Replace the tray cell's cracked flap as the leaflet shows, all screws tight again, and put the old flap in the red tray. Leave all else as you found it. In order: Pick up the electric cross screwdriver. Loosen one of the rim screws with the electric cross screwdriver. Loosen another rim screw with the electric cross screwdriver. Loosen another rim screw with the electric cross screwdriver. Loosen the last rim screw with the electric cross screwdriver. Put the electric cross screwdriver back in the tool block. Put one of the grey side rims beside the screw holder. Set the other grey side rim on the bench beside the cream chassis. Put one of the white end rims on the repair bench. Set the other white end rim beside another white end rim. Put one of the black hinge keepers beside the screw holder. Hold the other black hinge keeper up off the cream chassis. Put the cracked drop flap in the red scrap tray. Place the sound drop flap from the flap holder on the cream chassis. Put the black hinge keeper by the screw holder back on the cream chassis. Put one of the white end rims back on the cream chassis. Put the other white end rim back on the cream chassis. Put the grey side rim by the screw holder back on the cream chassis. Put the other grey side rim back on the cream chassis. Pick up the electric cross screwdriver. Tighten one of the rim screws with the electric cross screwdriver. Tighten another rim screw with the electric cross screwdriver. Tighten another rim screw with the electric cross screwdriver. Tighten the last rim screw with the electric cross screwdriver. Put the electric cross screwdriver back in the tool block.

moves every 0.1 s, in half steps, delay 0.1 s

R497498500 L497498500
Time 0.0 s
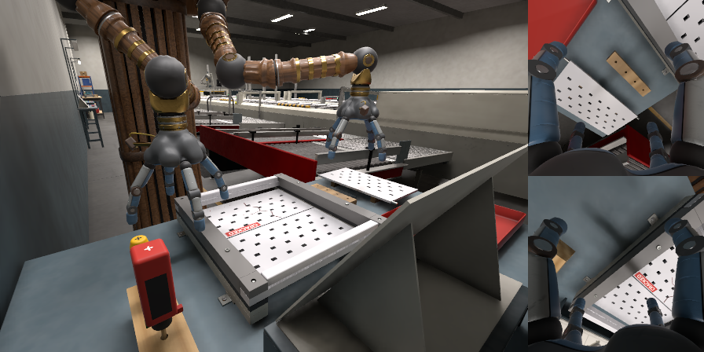C520 R454564383500600500581500558195t500390679i609500679m500609679r391500679e427501484 L580550464500600500419500442196t500610679i610500679m500390679r390500679e476485469

Li503500499r497500499
Li513500495r487500495
Li523500489r477500489
Li529500483r471500483
L496496502i522500484r478500484
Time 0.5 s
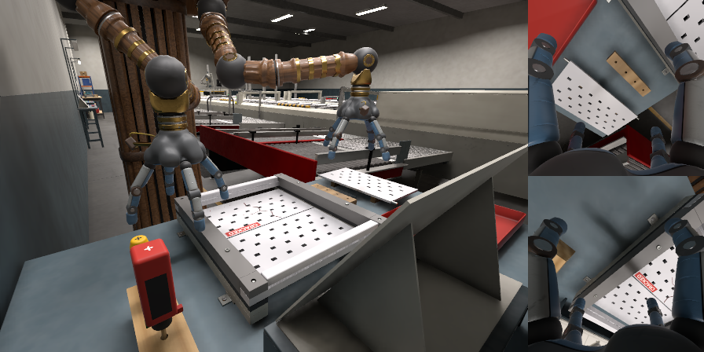C520 R455564383500600500581500558195t500390679i609500679m500609679r391500679e427501484 L580550464500600500419500442196t500610679i633500668m500390679r367500668e476485469

Li512500491r488500491
Li505500496r495500496
Lr495500496
Li504500496m500501500
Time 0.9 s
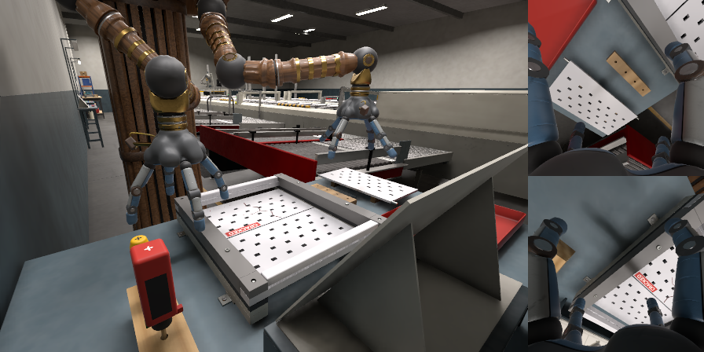C520 R455564383500600500581500558195t500390679i609500679m500609679r391500679e427501484 L580549464500600500419500442196t500610679i644500659m500390679r356500659e476485468

R496496502t500506500i494500500m500494500r506500500 L497496500t500494500i502500498m500506500
R496492502t500512500i489500500m500489500r511500500 L497492500t500488500m500512500
Rt500511500i489500500m500489500r511500500 L497490500t500489500m500512500
Rt500508500i489500500m500489500r511500500 Lt500491500m500511500
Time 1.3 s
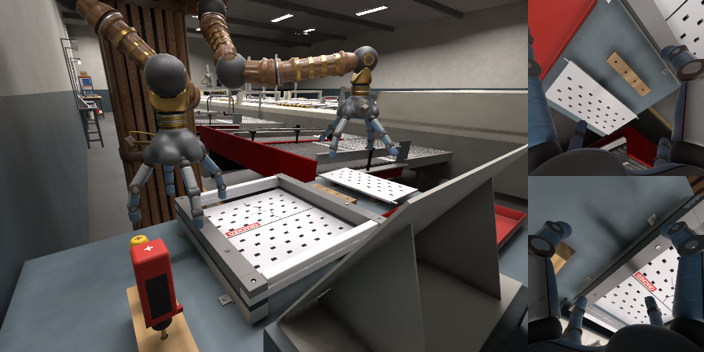C520 R454563384500600500581500558178t500401679i599500679m500599679r401500679e427501485 L580548464500600500419500442177t500599679i646500658m500402679r354500658e476484468

Rt500505500i489500500m500489500r511500500 Lt500494500m500511500
Rt500505500i489500500m500489500r511500500 Lt500495500m500511500
Rt500506500i489500500m500489500r511500500 Lt500495500m500511500
Rt500507500i489500500m500489500r511500500 Lt500493500m500511500
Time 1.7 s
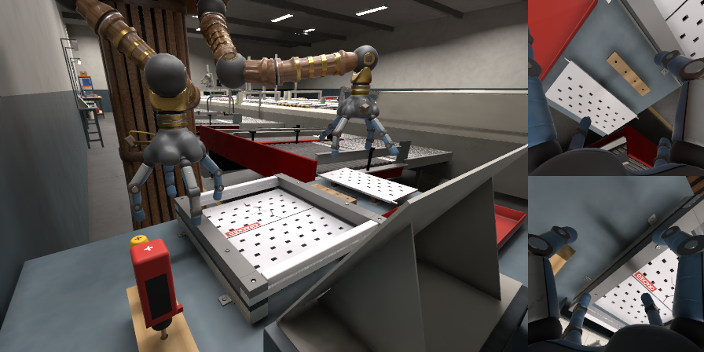C520 R454563384500600500581500558154t500410679i584500679m500584679r416500679e427501484 L580548464500600500419500442154t500590679i646500657m500417679r354500658e476484468

Rt500508500i489500500m500489500r511500500 Lt500492500m500511500
R496496502t500508500i489500500m500489500r511500500 L494496503t500492500m500511500
Rt500509500i489500500m500489500r511500500 L493494502t500492500m500512500
Rt500509500i489500500m500489500r511500500 L494496500t500492500m500512500
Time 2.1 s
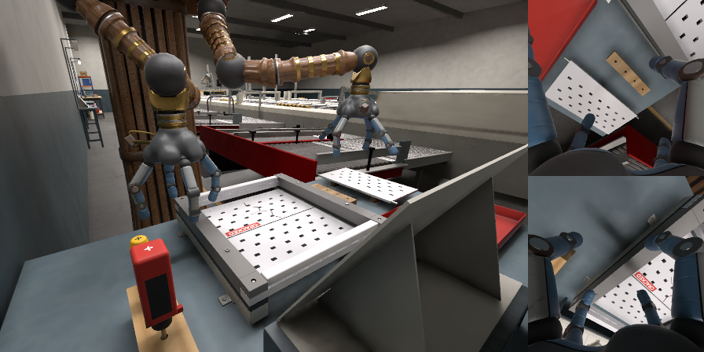C520 R454563384500600500581500558133t500419679i572500679m500572679r428500679e427501485 L580548464500600500419500442132t500581679i646500657m500429679r354500658e476484468

Rt500509500i488500500m500488500r512500500 Lt500492500m500512500
Rt500509500i488500500m500488500r512500500 Lt500492500m500512500
Rt500510500i488500500m500488500r512500500 Lt500491500m500512500
R496496502t500512500i487500500m500487500r513500500 L497494500t500489500m500513500
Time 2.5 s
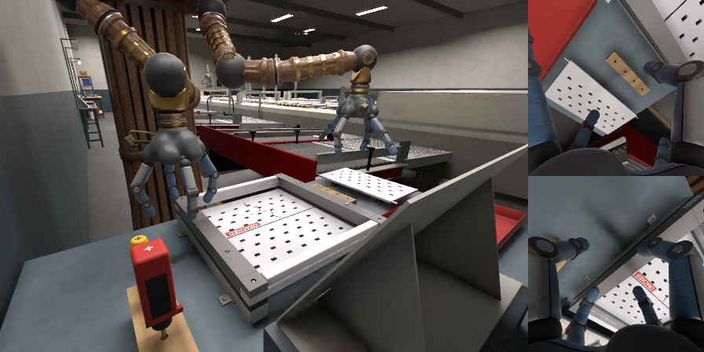C520 R454562384500600500581500558103t500433679i556500679m500556679r444500679e427501485 L580548464500600500419500442103t500568679i646500657m500445679r354500658e476484468

R496486502t500512500i487500500m500487500r513500500e503486494 L497486500t500488500m500513500e506486500
R497476500t500513500i487500500m500487500r513500500e501472493 L496474502t500488500m500513500e504474501
R497464500t500513500i493500500m500493500r507500500e502460491 L496462502t500487500m500512500e504462501
R496456502t500513499i494500499m500494499r506500499e504456493 L496454502t500487500m500506500e506456500
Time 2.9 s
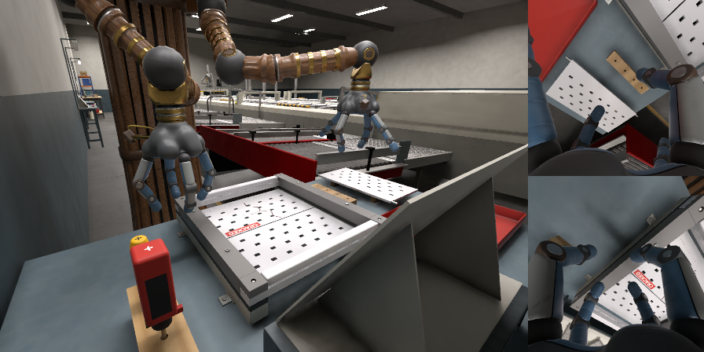C520 R454556384500600500581500558073t500450679i543500679m500543679r457500679e427496485 L580542464500600500419500442072t500552679i646500657m500461679r354500658e475480468

R496448502t500513499i496500499m500496499r504500499e504454493 L497446500t500487500m500504500e507454498
R497450500t500503499i492500498m500492498r508500498e504456493 L497448500t500487500e507454498
R497456500t500508497i483500494m500483494r517500494e502458491 L497456500t500496498i498500501m500508497r502500501e506458500
R497460500t500514494i474500489m500474489r526500489e502458491 L497458500t500491496i493500506m500517493r505500504e506460500
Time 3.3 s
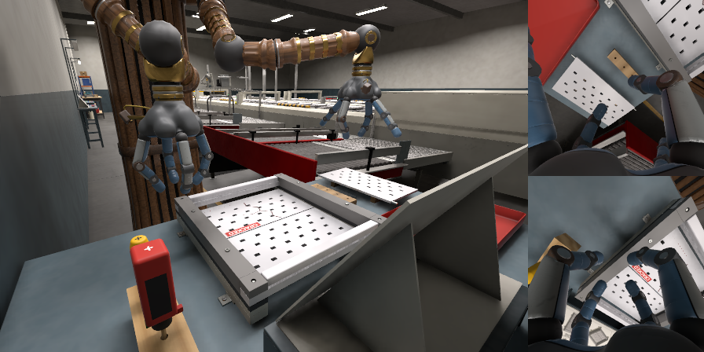C520 R454546384500600500581500558049t500461677i530500675m500530675r470500675e427486485 L580531464500600500419500442053t500539678i644500659m500467678r356500659e476470468

R497462500t500502501i505500502m500505502r495500502e501458493 L497460503t500498500i501500499m500499500r499500499e504460501
R497460503t500497502i508500504m500508504r492500504e501458493 L497460503e504458501
R496458502t500494504i516500507m500516507r484500507e501458493 L496458502e506458500
R497458500e504456493 L497456500e506458500
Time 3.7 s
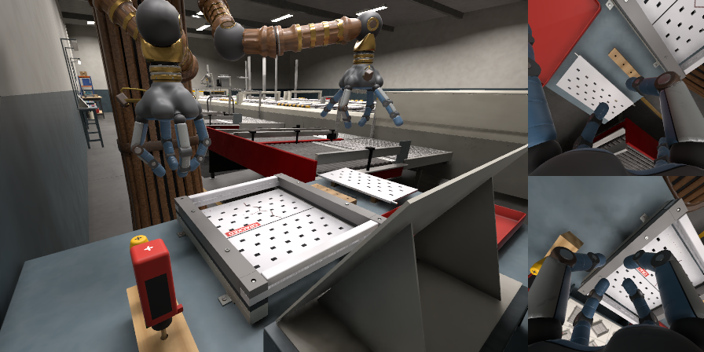C520 R454537384500600500581500558054t500461678i535500678m500535678r465500678e427478485 L580522464500600500419500442054t500537679i646500658m500464678r354500658e476461468

R497462500i505500501m500505501r495500501e504458493 L497460500e504460501
R496462502e501460493 L497460500e504460501
R496462502e501458493 L496460502e504460501
R497460500e502456491 L496458502e504458501
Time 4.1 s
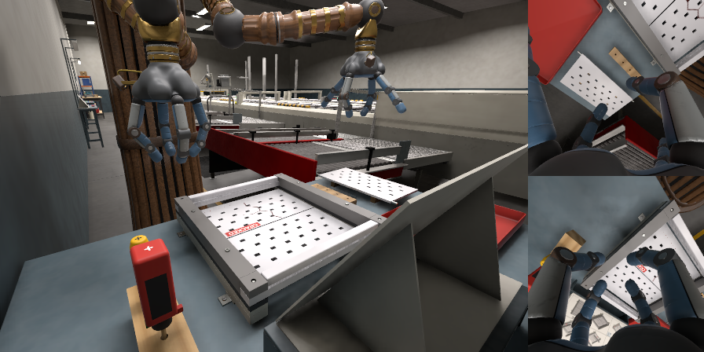C520 R454528384500600500581500558058t500461679i538500679m500538679r462500679e427469485 L580514464500600500419500442054t500537679i646500657m500464679r354500658e476452468

R497456500e502456491 L496456502e506456500
R496458502e502456491 L497456500e506456500
R496460502e504456493 L497458500e506458500
R497464500e501460493 L496464502e504460501
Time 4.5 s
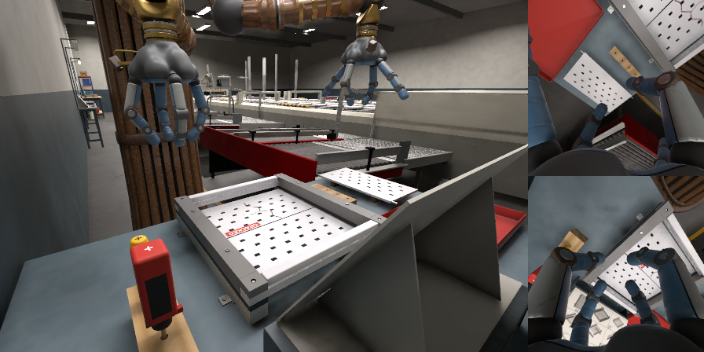C520 R454519384500600500581500558058t500461679i539500679m500539679r461500679e427460485 L580505464500600500419500442054t500537679i646500657m500464679r354500658e476443468

R497474500e500462492 L496472502e504464504
R496486502e501476493 L496484499e506478503
hold
hold
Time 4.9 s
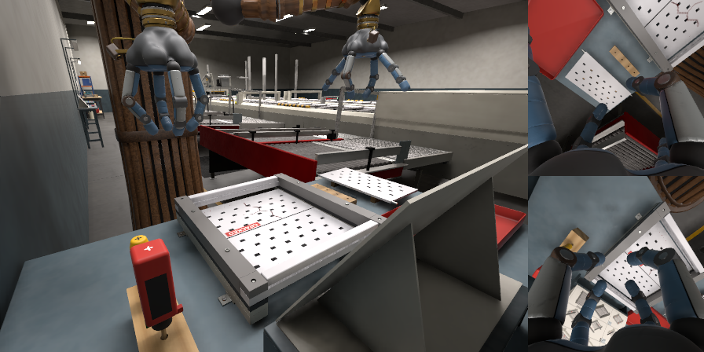C520 R454517384500600500581500558058t500461679i539500679m500539679r461500679e427455485 L580502464500600500419500442054t500537679i646500657m500464679r354500658e476439468

hold
hold
L496496502
B502501500
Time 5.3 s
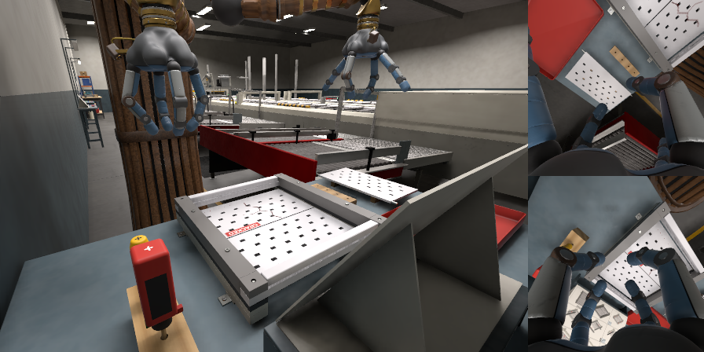C520 R454517384500600500581500558058t500461679i539500679m500539679r461500679e427455485 L580502464500600500419500442054t500537679i646500657m500464679r354500658e476439468

B507503500
B514507499
B522511499
B529514499
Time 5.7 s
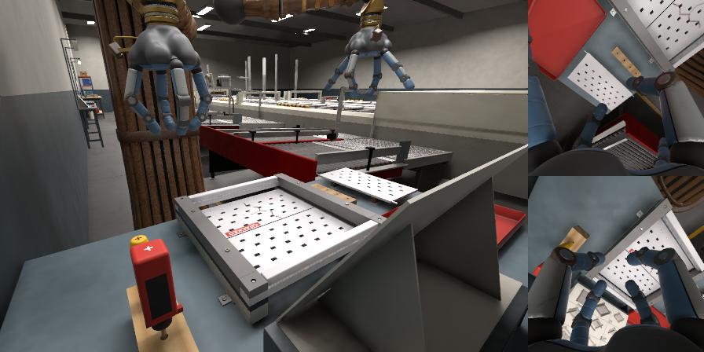C520 R459516381500600500581500558058t500461679i539500679m500539679r461500679e433455481 L585501460500600500419500442054t500537679i646500657m500464679r354500658e481439465

B533515499
B536517499
B537518499
B536517499
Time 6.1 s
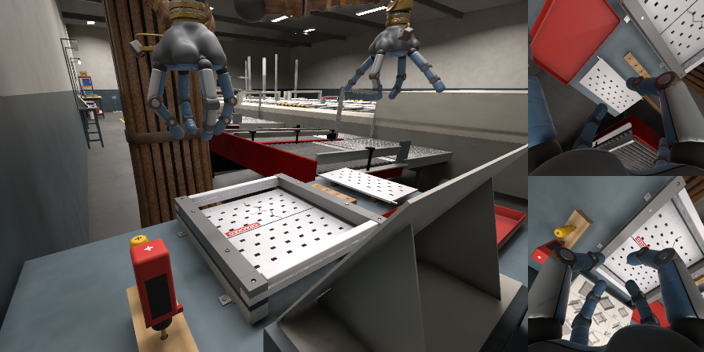C520 R475517371500600500582500558058t500461679i539500679m500539679r461500679e448455473 L601503451500600500418500442054t500537679i646500657m500464679r354500658e496439456

B534516499
B531515499
B527513499
B521509499
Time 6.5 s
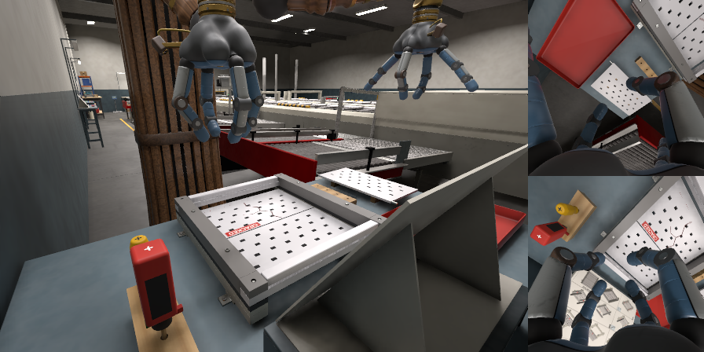C520 R488517364500600500582500558058t500461679i539500679m500539679r461500679e461455465 L614502443500600500418500443054t500537679i646500657m500464679r354500658e509439448

B513506500
hold
hold
hold
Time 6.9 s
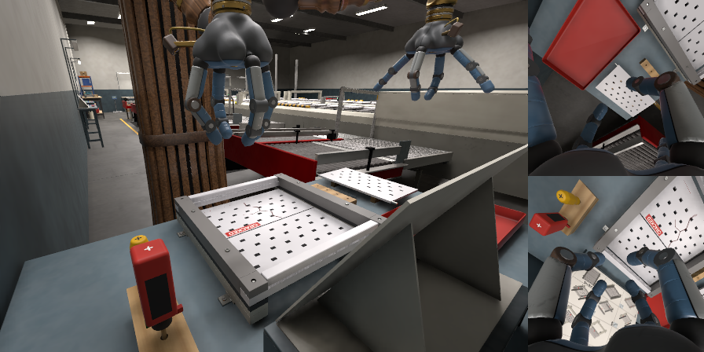C520 R491517362500600500582500558058t500461679i539500679m500539679r461500679e464455464 L617502441500600500418500443054t500537679i646500657m500464679r354500658e512439446

hold
hold
hold
hold
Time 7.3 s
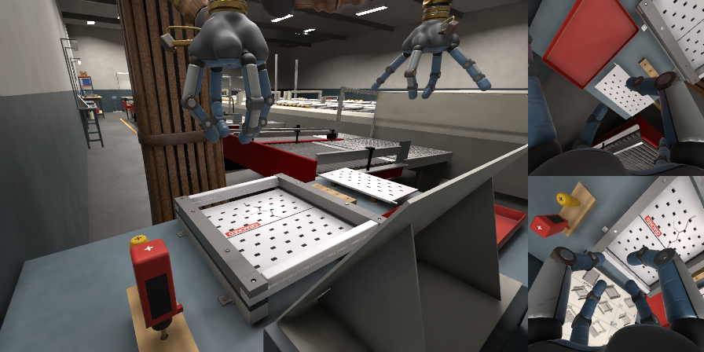C520 R491517362500600500582500558058t500461679i539500679m500539679r461500679e464455463 L617502441500600500418500442054t500537679i646500657m500464679r354500658e513439446

hold
hold
hold
hold
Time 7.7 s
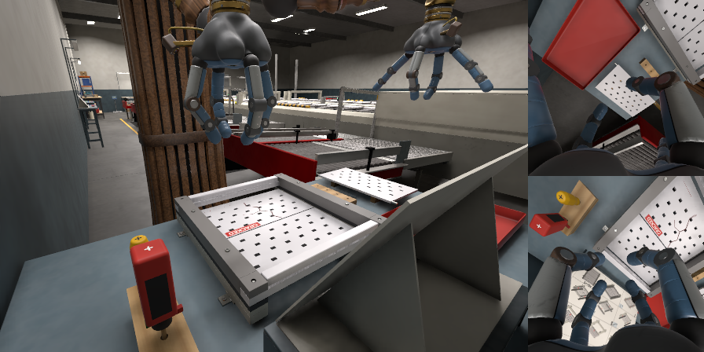C520 R491517362500600500582500558058t500461679i539500679m500539679r461500679e464455464 L617502441500600500418500442054t500537679i646500657m500464679r354500658e513439446

R499498499
R500496494
R501494490499500499500
R502490486497500497500e499500480
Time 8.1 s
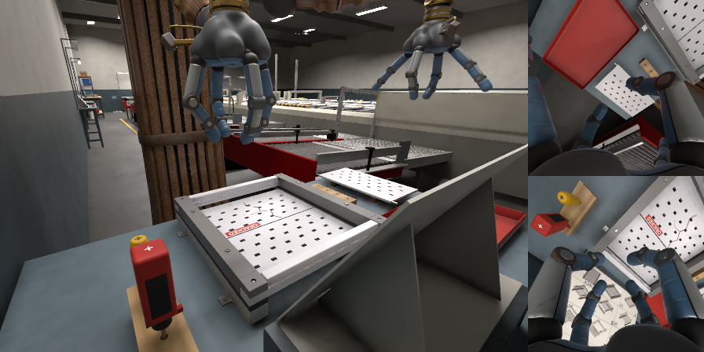C520 R491516361500600499582500558058t500461679i539500679m500539679r461500679e465454463 L617502441500600500418500442054t500537679i646500657m500464679r354500658e513439446

R502486480497500497500e497502476
R503484476496502496500e499500472
R506480470495502493500e499498469
R507476466495500493500e498498463
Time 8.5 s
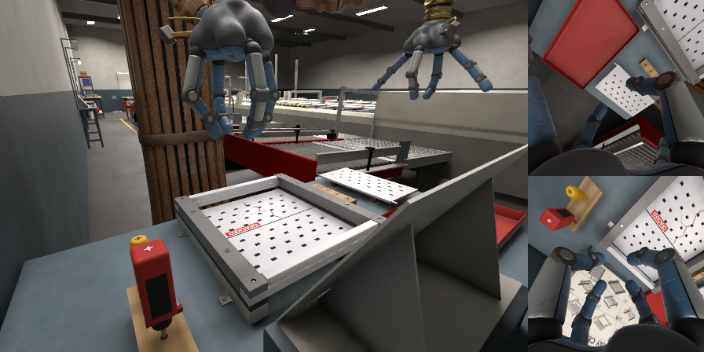C520 R493512355503600497582500557058t500461679i539500679m500539679r461500679e464455458 L617502441500600500418500443054t500537679i646500657m500464679r354500658e513439446

R507476463494500495500e495500461
R507474460494502495500e494500459
R505472456493502493500e492500455
R503472455493500493500e489502455
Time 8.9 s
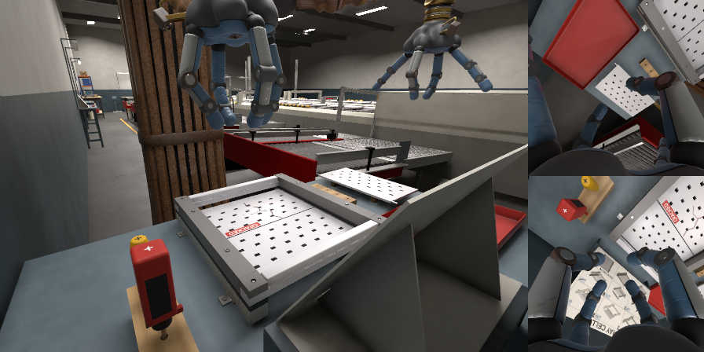C520 R495507346506600492583499556058t500461679i539500679m500539679r461500679e462456450 L617502441500600500418500443054t500537679i646500657m500464679r354500658e513439446

R503470455493500493500e486502453
R502470453493500493500e485500451
R499472453493500493500e483500450
R498474455494500495500e482502448
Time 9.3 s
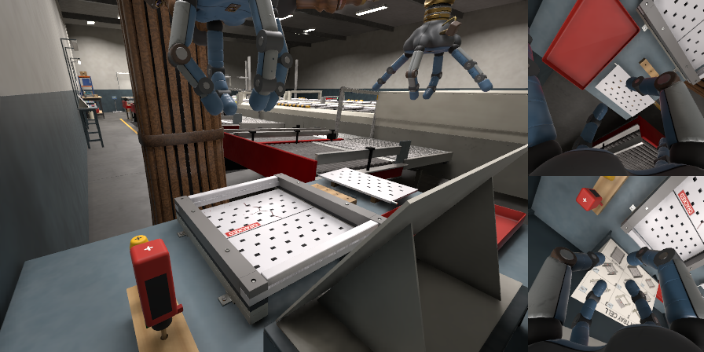C520 R497500333510599487582499557058t500461679i539500679m500539679r461500679e458456441 L617502441500600500418500443054t500537679i646500657m500464679r354500658e513439446

R496476456494500495500e478502447
R494478456493498496500e473504449
R492480458494498497500e473502449
R490484464496500496500e472502450
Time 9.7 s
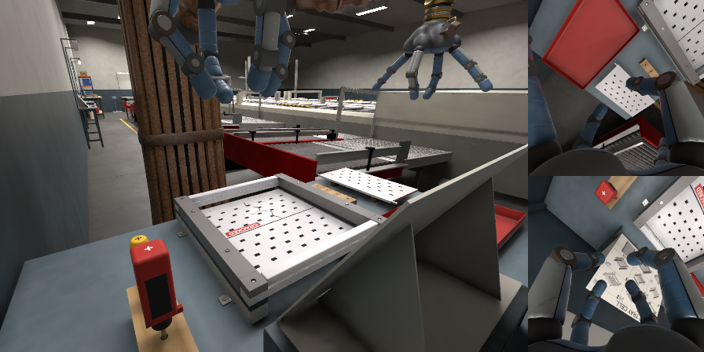C520 R497496325512598484582500557058t500461679i539500679m500539679r461500679e453458430 L617502441500600500418500443054t500537679i646500657m500464679r354500658e513439446

R487490467497498497500e469502453
R484496470e467504453
R482498473e465504455
R479504476499498499500e463504458
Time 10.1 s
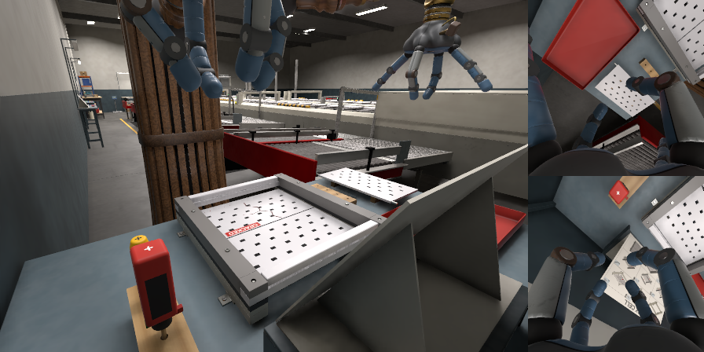C520 R494495317512598483581500558058t500461679i539500679m500539679r461500679e445459421 L617502441500600500418500443054t500537679i646500657m500464679r354500658e513439446

R476508478500498500500e463502461
R475514483501498501500e464502462
R474518487503500503500e463502464
R473520491503500503500e463502466
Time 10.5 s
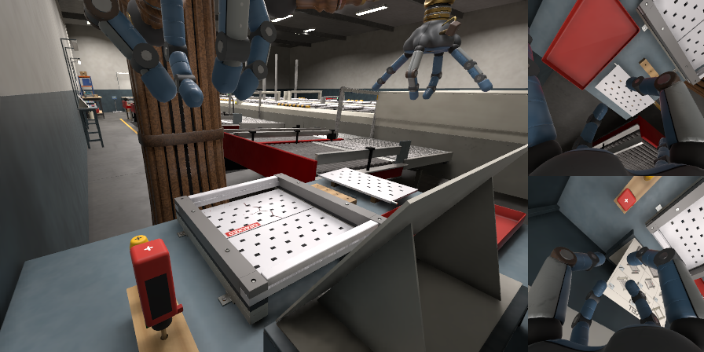C520 R489498313510598484581501559058t500461679i539500679m500539679r461500679e436461414 L617502441500600500418500443054t500537679i646500657m500464679r354500658e513439446

R470524494504498501500e463502469
R470528497506500503500e463502472
R469528499506500503500e466502475
R468530503506500503500e468502476
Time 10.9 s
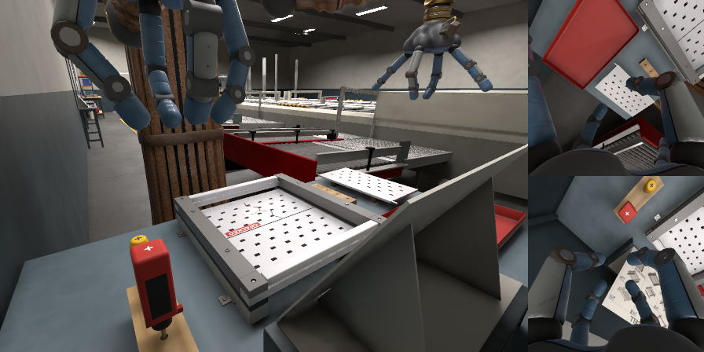C520 R483505312507599488581501559058t500461679i539500679m500539679r461500679e428463409 L617502441500600500418500442054t500537679i646500657m500464679r354500658e513439446

R468530506507500504500e468500479
R469530507507500504500e472500480
R471528508507500504500e475500483
R472528510506500503500e477498484
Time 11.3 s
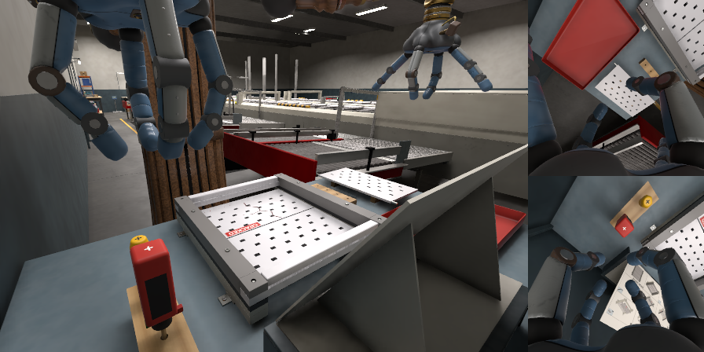C520 R475513313504600493581501559058t500461679i539500679m500539679r461500679e420465406 L617502441500600500418500443054t500537679i646500657m500464679r354500658e513439446

R474526508506500503500e478498485
R475524510506502503500e481498485
R476522511506502503500e484498488
R481518509506500503500e488496489
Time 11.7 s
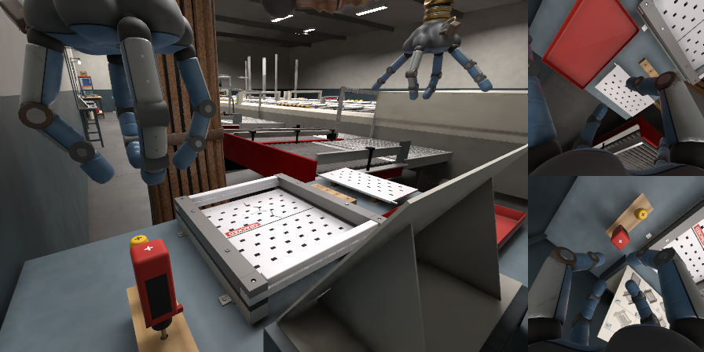C520 R471518315501600497581500558058t500461679i539500679m500539679r461500679e415466405 L617502441500600500418500443054t500537679i646500657m500464679r354500658e513439446

R485516511e491496489
R488512508501500501500e492496490
R489506506501502501500
R493502505
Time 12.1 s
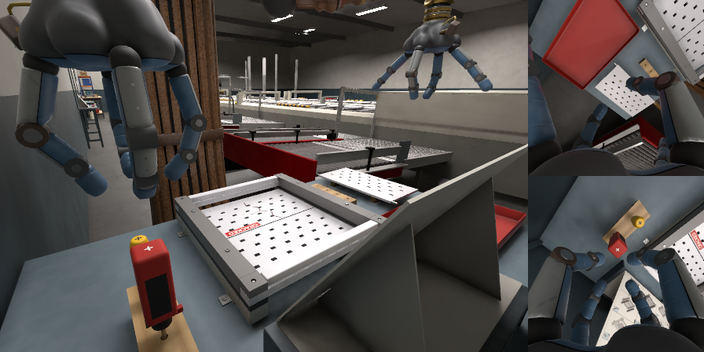C520 R468521317500600500581500558058t500461679i539500679m500539679r461500679e412466405 L617502441500600500418500442054t500537679i646500657m500464679r354500658e513439446

R497500503
hold
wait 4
R500496503
hold
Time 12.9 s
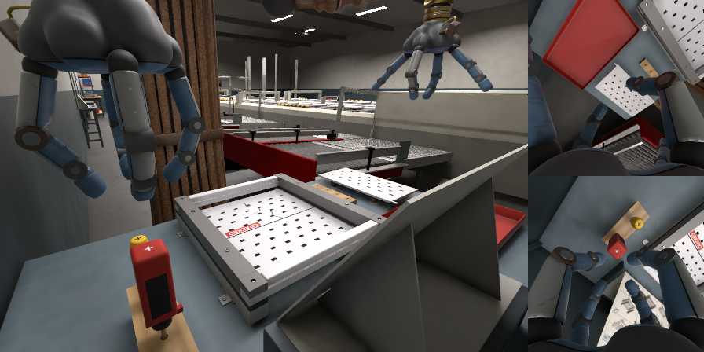C520 R468521317500600500581500558058t500461679i539500679m500539679r461500679e412467405 L617502441500600500418500443054t500537679i646500657m500464679r354500658e513439446

R500498503
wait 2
L500498503
L503496506
L509494508500502497500
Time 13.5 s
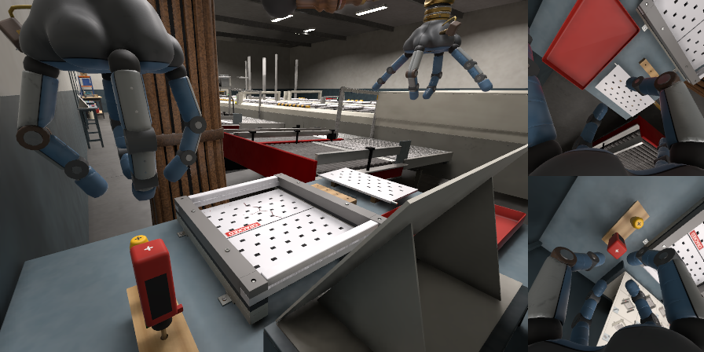C520 R468521317500600500581500558058t500461679i539500679m500539679r461500679e412467405 L618502441500600500418500443054t500537679i646500657m500464679r354500658e513439446

L515492511500504494500e512510511
L519488515501506493500e514518518
L524486519501508493500e517518520
L526484519501508490500e520520523
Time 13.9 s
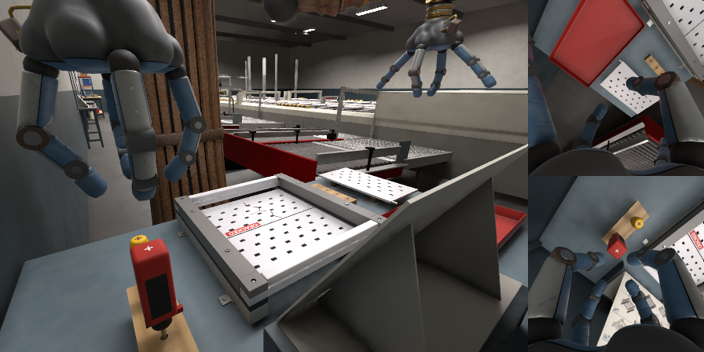C520 R468521317500600500581500558058t500461679i539500679m500539679r461500679e412467405 L622500444505600501416504446054t500537679i646500657m500464679r354500658e515442450

L529482521501510490500e520522526
L529480521502514489500e521526530
L531480520502516489500e520530534
L528482517504518487500e520532537
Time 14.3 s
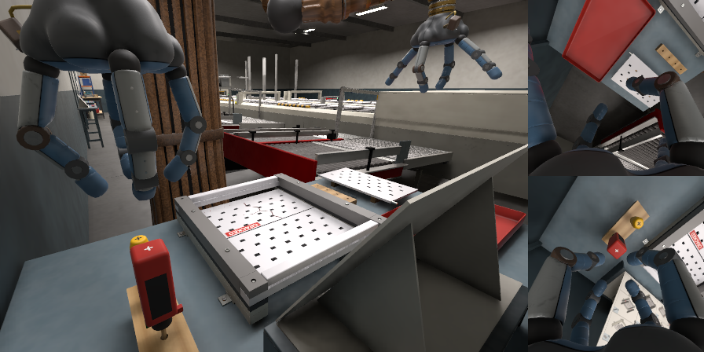C520 R468521317500600500581500558058t500461679i539500679m500539679r461500679e412467405 L629495448513599502411513455054t500537679i646500657m500464679r354500658e518448457

L523486516504520487500e516534542
L518488513505522488500e516534545
L512492511505526491500e515536549
L504496504505528491500e511536550
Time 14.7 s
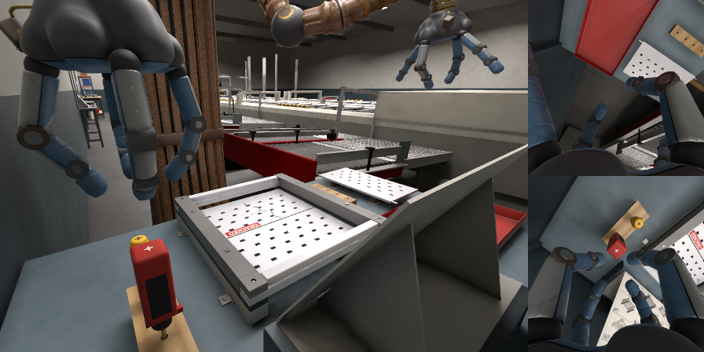C520 R468521317500600500581500558058t500461679i539500679m500539679r461500679e412467405 L634493450522598503406522473054t500537679i646500657m500463679r354500658e521457467

L496500499505530491500e505536551
L487506494507532493500e502536551
L477514490507532495500e501536552
L467522486507534498500e498534552
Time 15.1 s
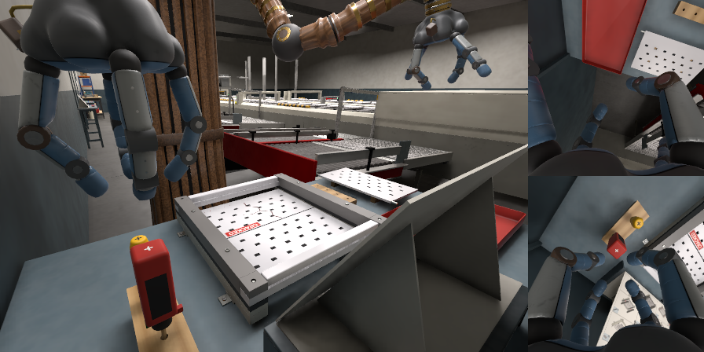C520 R468521317500600500581500558058t500461679i539500679m500539679r461500679e412466405 L631495448528596503404528501054t500537679i646500657m500463679r354500658e521466479

L458528484507536501500e494532551
L448536483507538504500e491532551
L438542482507538504500e487530550
L431548481506536505500e483528549
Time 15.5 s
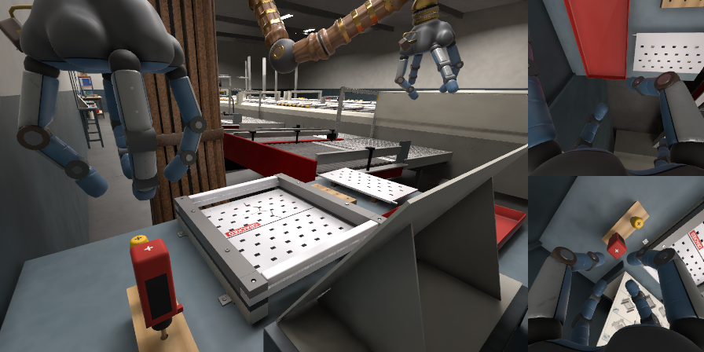C520 R468521317500600500581500558058t500461679i539500679m500539679r461500679e412467405 L619504443527596502408525531054t500537679i646500657m500463679r354500658e518474492

L424550482505536510500e482524546
L417552484506536511500e482522543
L413554486505534513500e479520541
L412554490504532514500e478518536
